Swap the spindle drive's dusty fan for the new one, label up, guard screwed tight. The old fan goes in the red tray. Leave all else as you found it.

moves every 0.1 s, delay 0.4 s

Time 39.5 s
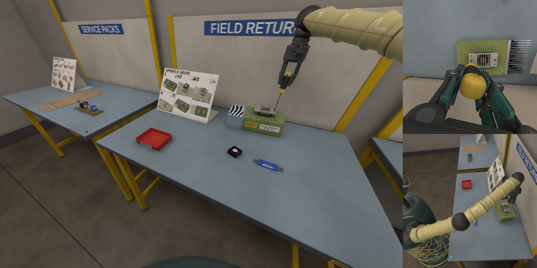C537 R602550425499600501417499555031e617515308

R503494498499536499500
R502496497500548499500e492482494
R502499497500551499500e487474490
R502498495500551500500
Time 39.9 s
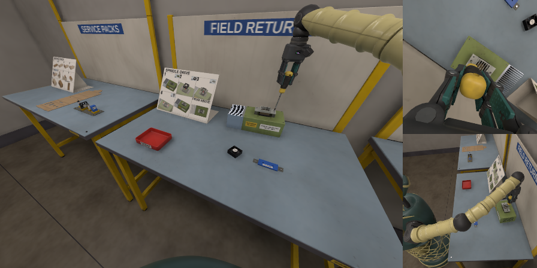C537 R601549426499600500400499510031e616517309

R501497495500552500500
R501499496500552500500
R499500496500552500500
R498499496500552500500
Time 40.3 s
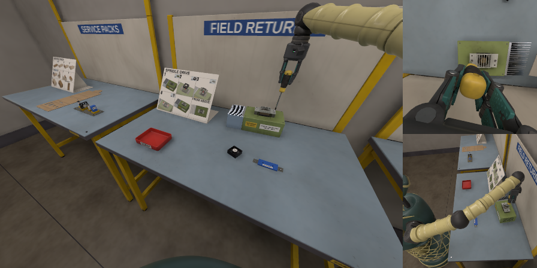C537 R602548425500600500426500568031e612510307

R497498495499552500500e492490495
R497499496499552500500e492490496
R496500498500552500500e489489496
R495499498500552500500e487488497
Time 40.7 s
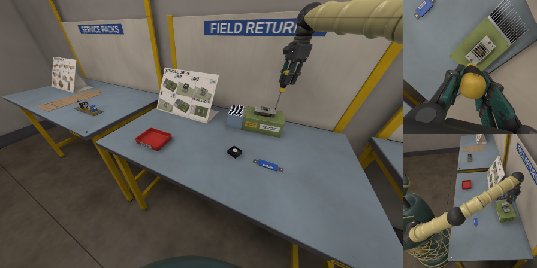C537 R602548423500600500496500600031e610504303

R495498498500553500500e485489498
R494499499499554500500e483489499
R494500500499554500500e482491501
R495499501500548500500
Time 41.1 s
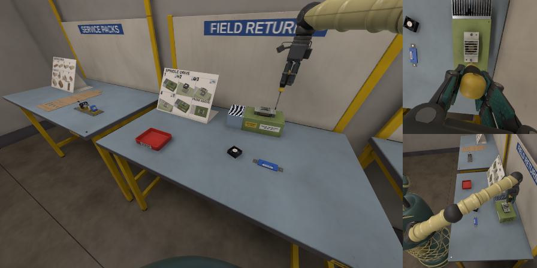C537 R601548422500600500568500573031e605499301

R498499501500527500500
R499499500500508500500
R500500500
hold
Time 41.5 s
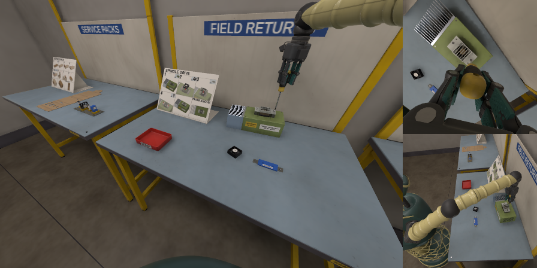C537 R599548421500600500600500500031e598494301

R500501500
R499506500
R500509500500494500500
R502505500500474500500
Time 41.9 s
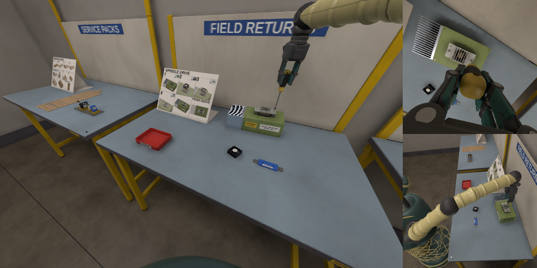C537 R599548421500600500597500476031e596493301

R503503500500455500500
R504503500500447500500e520511500
R505503500500446500500e521513500
R505504501500446501500
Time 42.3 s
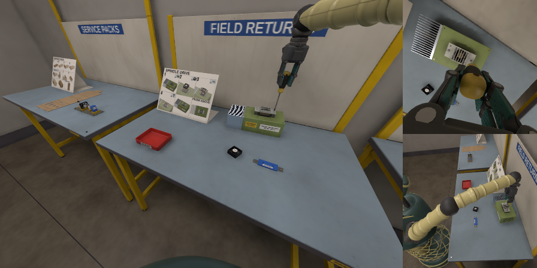C537 R599550421500600500598500480031e597493301

R505504503500445501500
R503504503500445500500
R502504503500446500500
R502504504500446500500e513516506
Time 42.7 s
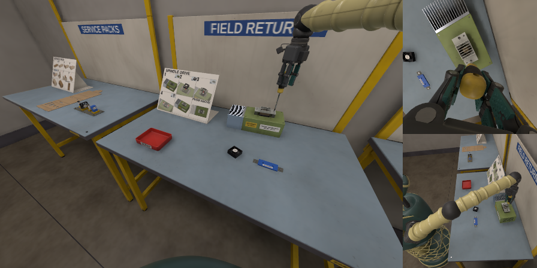C537 R600550421501600500586499550031e603497301

R501504505500446500500
R501504505499446500500
R500504504500446500500
R499504504500445500500e507514506
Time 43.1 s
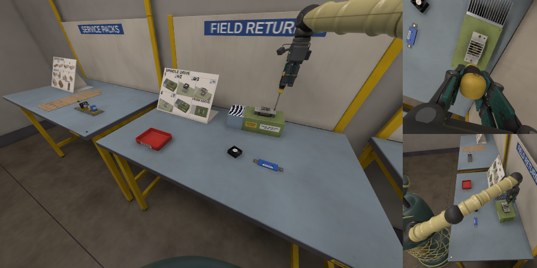C537 R602550423500600501523499597031e609502303

R499504503499452500500e506514507
R499504502499473500500e503508504
R499504500499491500500
hold
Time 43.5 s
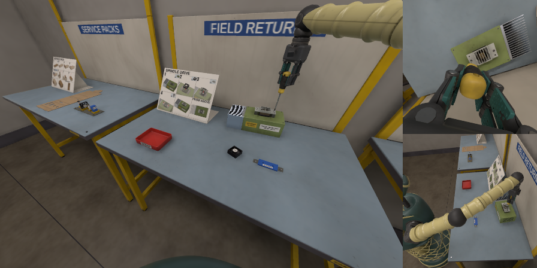C537 R602550424500600501445499584031e612507305

R500504500
R500502500
R500495500
R499487500499506499500
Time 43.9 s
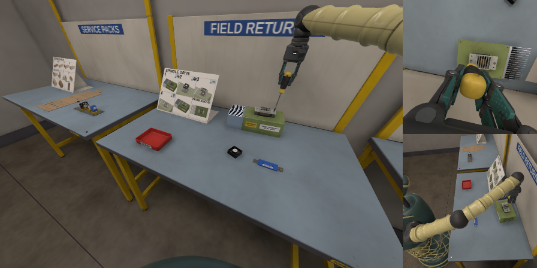C537 R601550425500600501415499552031e614511307

R496480501499521499500
R493478502500536500500
R493483503500545500500
R493488502500550499500
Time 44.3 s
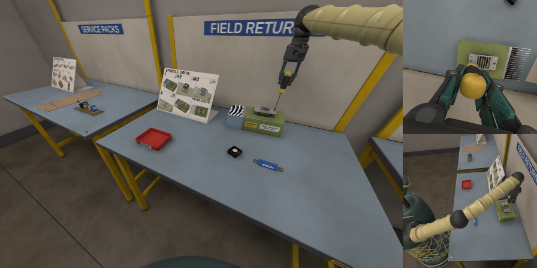C537 R601549425499600500414499552031e613511307

R492491502500551499500e479488501
R491493503500551500500e479490502
R492495504500552500500e483493503
R493497503500552500500
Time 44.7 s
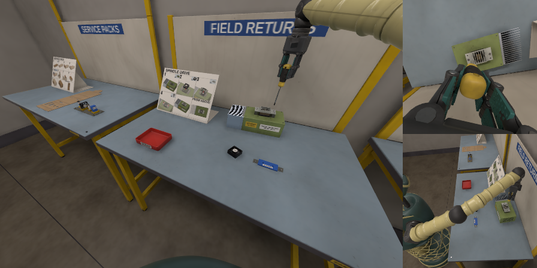C537 R599541426500600500448500585031e606507308

R492498503500552500500
R491497503500552500500
R492498503500552500500
R492499502499552500500
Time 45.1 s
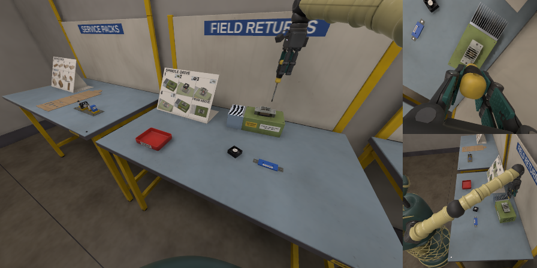C537 R596538427500600500524500597031e598503309

R492499502499552500500
R492500504500552500500e488499503
R492500504500552500500e488500503
R493501503500552500500e487499503
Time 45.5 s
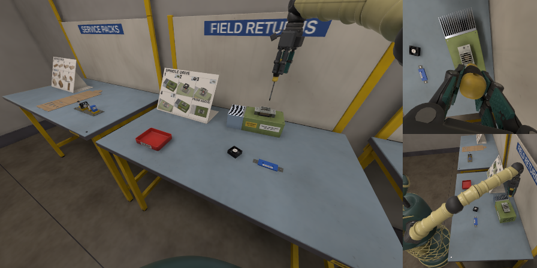C537 R593538429500600500586500552031e591500310

R492502503500552500500
R491502502500552500500
R492502502500552500500
R492502503500552500500
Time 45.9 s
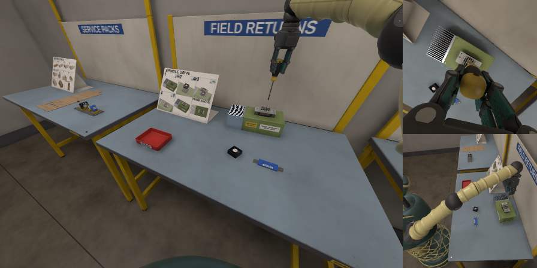C537 R590538430500600500597500475031e585500312

R492502503500552500500
R492503503500552500500
R492504503500552500500
R492505503500552500500e488501504
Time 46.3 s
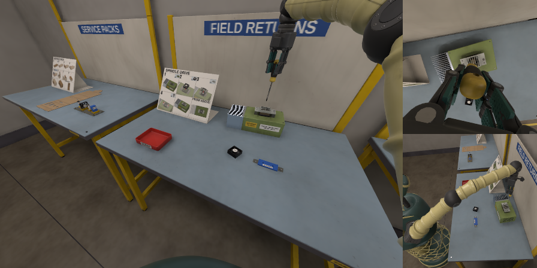C537 R586539431500600500551500414031e578499313

R492507503499552500500e489502503
R492508502499552500500e487502503
R492509503500550500500
R493511502500542500500
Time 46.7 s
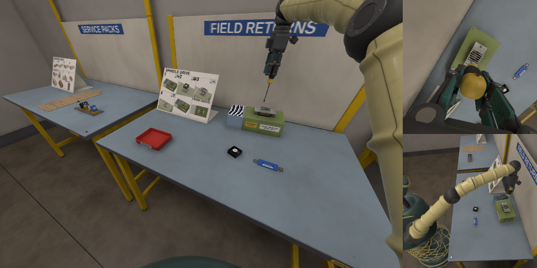C537 R583540433500600500474500403031e571499314

R495513502500531500500
R498508501500517500500
hold
R499499499
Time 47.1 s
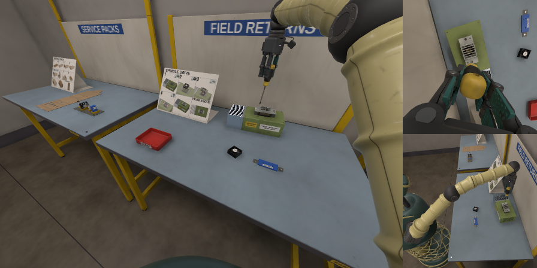C537 R580544434500600500414500449031e566499315

hold
hold
R500503500
R500506500
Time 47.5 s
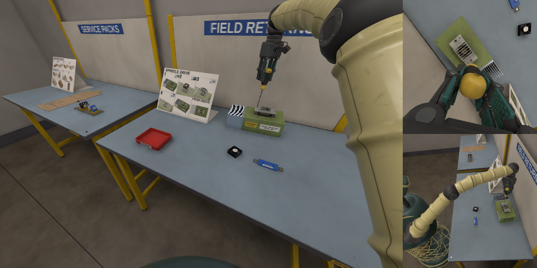C537 R579548435500600500403500477031e563499316

R499508500
R499508499500497500500
R498505499500477500500
R496505499500455500500
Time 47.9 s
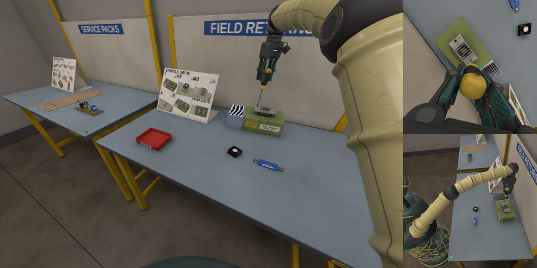C537 R579548435500600500403500477031e563499316

R496505499499445500500
R497505497500443501500
R499504496500443501500e520497494
R499504496500443501500e521498495
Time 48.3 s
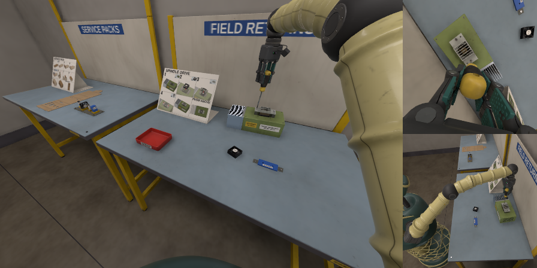C537 R578550435500600501407500463031e564498315

R500503496499443501500e520499496
R500503495499443500500e520499496
R501503495500444500500
R503503495499444501500
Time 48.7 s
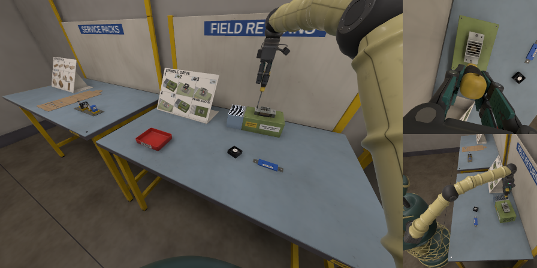C537 R576551433501600501466501406031e569497313

R504503496499443501500
R504503497498443500500
R505503497499444500500e521509501
R505503498499446500500e521510501
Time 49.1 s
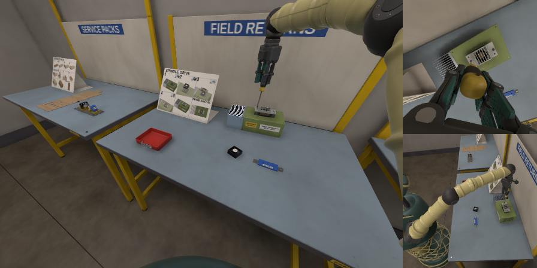C537 R576551431501600501548500412031e577496311

R506503498499446500500e519510503
R506503500499446500500e516511504
R506503501499446499500e514513505
R506503502499446499500e512513506
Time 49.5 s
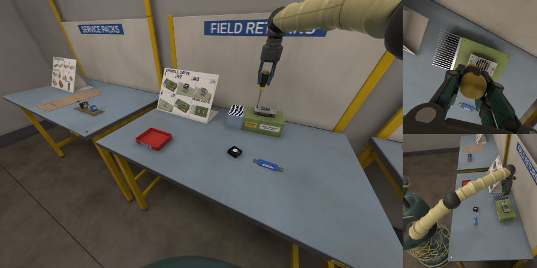C537 R578551430501600501598500478031e585497309

R505503502499447499500e511512506
R504503503500448499500e509512506
R503503503500448499500e507512506
R503503504500448499500
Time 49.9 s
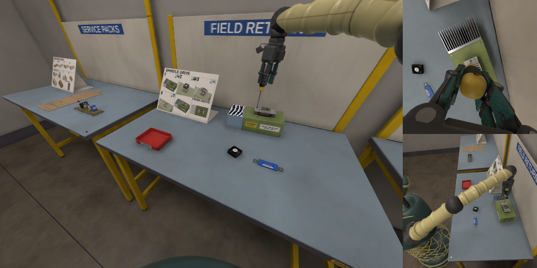C537 R579550430500600501583500556031e593501310

R502503504500449499500
R501503504500449499500
R500503504499448499500e504515508
R499503504499448499500
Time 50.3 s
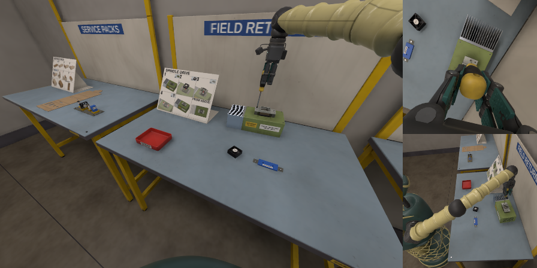C537 R581550431500600501518499598031e597506312

R499503503499449500500
R498504502500449500500
R497503501500449499500
R498501500499465499500
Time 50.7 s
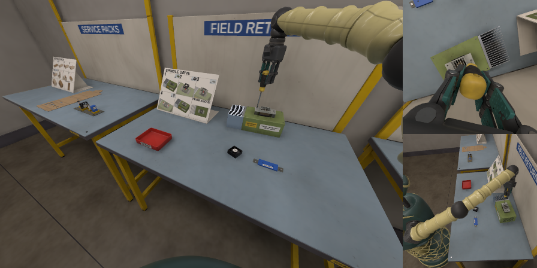C537 R581550433500600501444499583031e598511315

R500497500498488499500
R502495499498515499500e495502502
R503494497499537499500
R503497497500548499500
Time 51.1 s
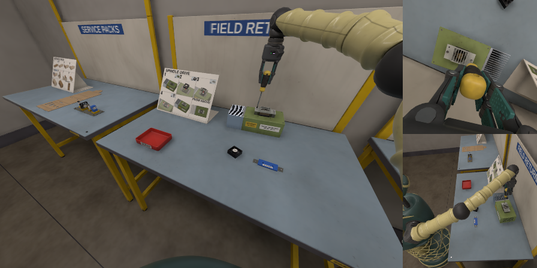C537 R579550434499600502402499521031e599514317

R503498497500551500500
R502499497500551500500
R502499496500550500500e500492495
R501499495500550500500e500492494
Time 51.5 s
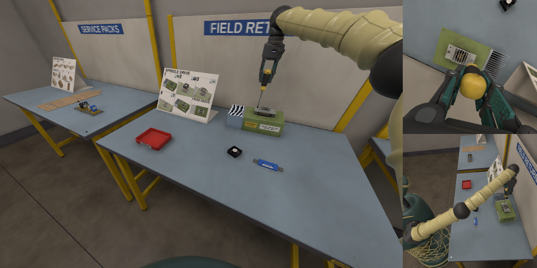C537 R580549434500600500407500536031e598514317

R500499495500551500500e498490494
R498498495499551500500
R497499496499552500500
R497499496500553500500
